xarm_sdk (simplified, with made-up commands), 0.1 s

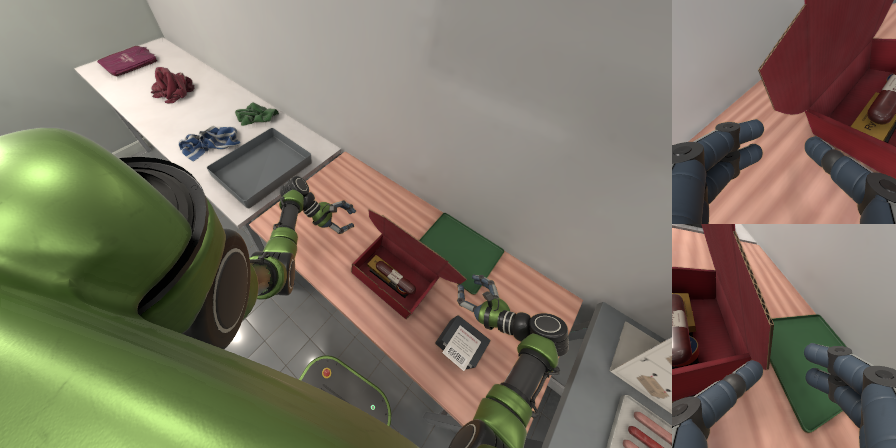R 576 -160 191, 67 58 -46, 74 -54 40, 35, tips 0 -27 145, 12 25 147, -12 25 146. L 592 294 191, 62 -63 -46, -78 -48 -40, 35, tips 0 26 145, 12 -25 147, -12 -25 147. Base. Camera 96 38 1004, 46 30 -84, 54 -84 0
right.set_servo_cartesian([575.8, -159.6, 190.6, 138.8, -52.3, 88.6])
right.set_gripper_position(237)
right.move_thumb(0.0, -26.8, 145.2)
right.move_index(11.5, 25.4, 147.0)
right.move_middle(-11.5, 25.5, 146.4)
left.set_servo_cartesian([591.9, 294.0, 191.1, -139.0, -52.1, -93.0])
left.set_gripper_position(234)
left.move_thumb(0.0, 26.4, 145.3)
left.move_index(11.5, -25.4, 146.6)
left.move_middle(-11.5, -25.4, 146.6)
base.move(0.0, 0.0, 0.0)

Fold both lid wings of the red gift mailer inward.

right.set_servo_cartesian([574.7, -159.6, 190.6, 138.9, -52.2, 88.4])
right.set_gripper_position(238)
right.move_thumb(0.0, -26.8, 145.1)
right.move_index(11.5, 25.7, 147.1)
right.move_middle(-11.5, 25.4, 146.4)
left.set_servo_cartesian([590.3, 293.9, 191.5, -138.6, -52.2, -93.4])
left.set_gripper_position(233)
left.move_thumb(0.0, 26.7, 145.3)
left.move_index(11.5, -25.2, 146.9)
left.move_middle(-11.5, -25.2, 146.9)
